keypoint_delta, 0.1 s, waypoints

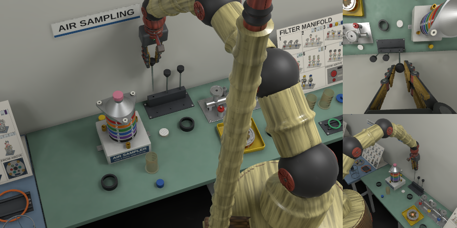R -65 1230 1237, -6 98 16, -94 0 -35, 26. Base. Camera 1500, 0 78 62, 100 -1 0

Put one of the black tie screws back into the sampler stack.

R499490500494500497510500503 B500500500
